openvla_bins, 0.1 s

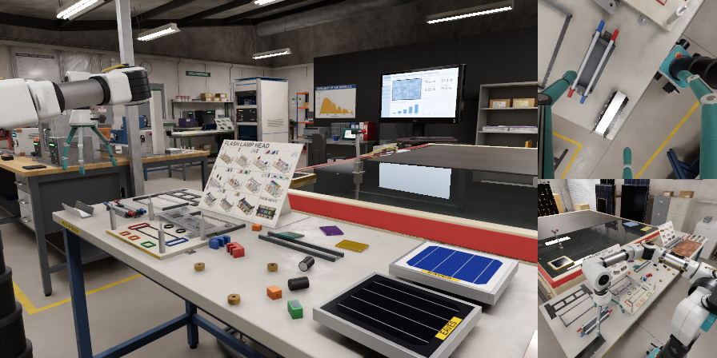R -643 -40 1307, 2 98 18, -69 14 -71, 175, tips 0 -96 200, 83 48 200, -83 48 200. Base. Camera 374, -2 -98 -18

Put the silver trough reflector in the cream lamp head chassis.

128 128 128 128 128 128 255 128 128 128 128 128 128 128 128 128 122 142 128
